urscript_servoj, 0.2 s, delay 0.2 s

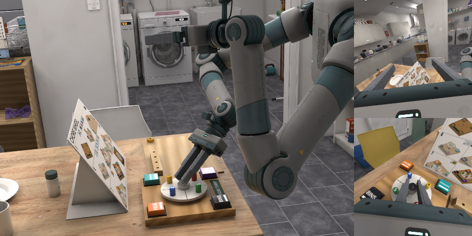R joints 67 16 -110 111 5 -60 -93, 570 123 83, 61 50 -62, 63 -78 -2, 25. L joints 40 27 12 137 -108 87 0, 573 207 539, 70 -70 -14, -71 -70 -10, 128. Torso joints 755. Base. Camera 484 1402 738, 7 -94 -33, -100 -5 -6
servoj([1.1710, 0.2770, -1.9152, 1.9319, 0.0853, -1.0507, -1.6307]) # right
rq_move(204) # right
servoj([0.6910, 0.4722, 0.2047, 2.3871, -1.8930, 1.5204, -0.0062]) # left
rq_move(0) # left
set_torso([0.755])
set_base([0.000, 0.000, 0.0000])

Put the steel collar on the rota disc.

servoj([1.1668, 0.2759, -1.9183, 1.9257, 0.0842, -1.0487, -1.6310]) # right
rq_move(255) # right
